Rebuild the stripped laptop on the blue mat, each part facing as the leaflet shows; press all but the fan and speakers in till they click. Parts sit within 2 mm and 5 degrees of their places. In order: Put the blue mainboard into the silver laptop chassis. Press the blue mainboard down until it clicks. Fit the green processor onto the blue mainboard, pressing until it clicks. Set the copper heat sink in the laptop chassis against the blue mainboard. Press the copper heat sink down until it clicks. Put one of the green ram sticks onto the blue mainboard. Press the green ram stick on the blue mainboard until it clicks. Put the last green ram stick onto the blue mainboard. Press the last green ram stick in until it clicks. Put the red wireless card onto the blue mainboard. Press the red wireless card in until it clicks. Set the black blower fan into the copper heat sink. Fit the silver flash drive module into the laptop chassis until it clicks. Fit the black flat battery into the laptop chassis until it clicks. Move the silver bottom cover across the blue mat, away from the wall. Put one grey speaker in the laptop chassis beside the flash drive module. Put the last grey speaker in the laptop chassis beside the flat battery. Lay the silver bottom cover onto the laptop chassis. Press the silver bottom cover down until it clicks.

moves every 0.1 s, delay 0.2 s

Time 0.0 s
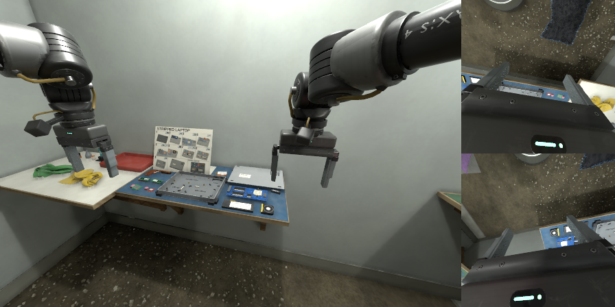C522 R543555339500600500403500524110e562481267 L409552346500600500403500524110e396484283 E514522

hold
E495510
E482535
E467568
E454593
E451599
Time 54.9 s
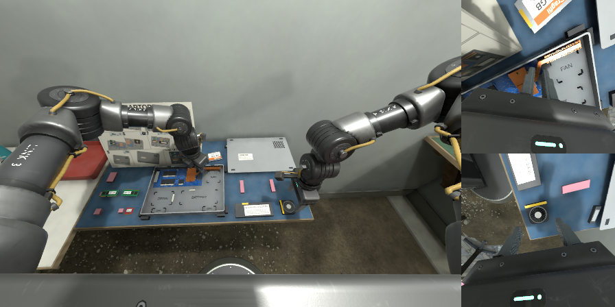C550 R558641313500600500495500600069e608537321 L465652353506599508581500441015e410556328 E500550

L500500500500500500485
hold
hold
hold
L500501500
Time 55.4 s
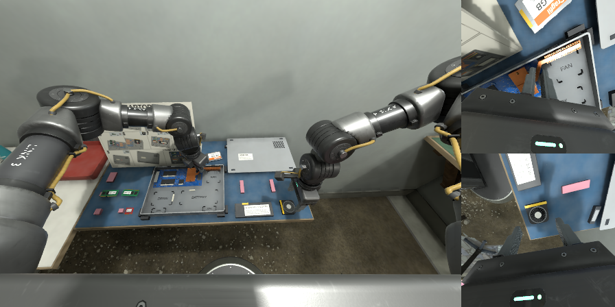C550 R558641313500600500495500600069e608537321 L465652353506599508581500441005e410556328 E500550

L500502499499500501500
L500505499498500502500
L500507499497500503500
L499509499496499503500
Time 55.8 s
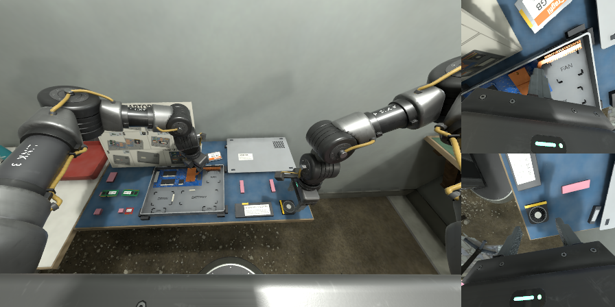C550 R558641313500600500495500600069e608537321 L465652353506600508581500441000e411556328 E500550

L499509499496500503500
L499512499496500502500
L499513499497500502500
L499513499498500501500
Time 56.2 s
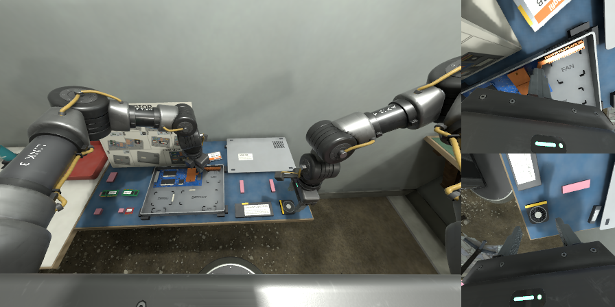C550 R558641313500600500495500600069e608537321 L465654353502600503581501442000e414557329 E500550

hold
hold
L499506499
L499500499
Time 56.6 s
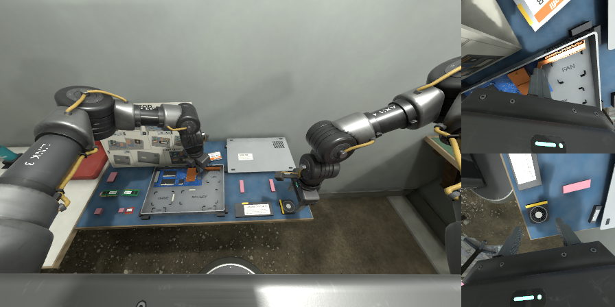C550 R558641313500600501495499600069e608537322 L465654354500600501581501442000e417557330 E500550

L499495499
L499488498
L497480498500499500500
L492476496500498500511
